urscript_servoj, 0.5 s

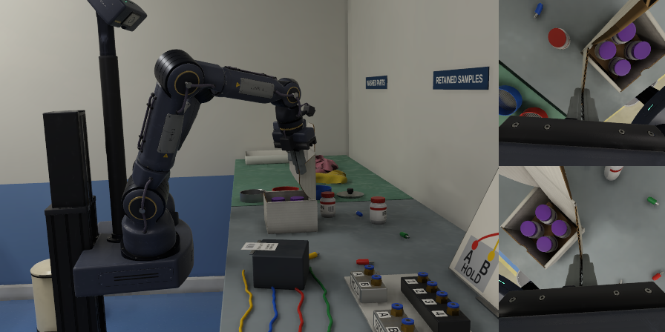R joints 6 17 27 93 -22 62 -16, 488 -136 198, 23 21 -95, 67 -75 0, 2. L joints -7 33 20 72 -27 83 -28, 523 110 199, 4 -6 -100, -85 -53 0, 2. Torso joints 465. Base. Camera 142 -1490 429, 14 98 -15, 99 -15 -4
servoj([0.1132, 0.3022, 0.4777, 1.6277, -0.3833, 1.0857, -0.2837]) # right
rq_move(251) # right
servoj([-0.1266, 0.5714, 0.3564, 1.2593, -0.4742, 1.4491, -0.4925]) # left
rq_move(251) # left
set_torso([0.465])
set_base([0.000, 0.000, 0.0000])

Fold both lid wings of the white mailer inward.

servoj([-0.0534, 0.2778, 0.4113, 1.6997, -0.5037, 1.0601, 0.2364]) # right
rq_move(255) # right
servoj([-0.2177, 0.5302, 0.2873, 1.3359, -0.4516, 1.4077, -0.0808]) # left
rq_move(255) # left
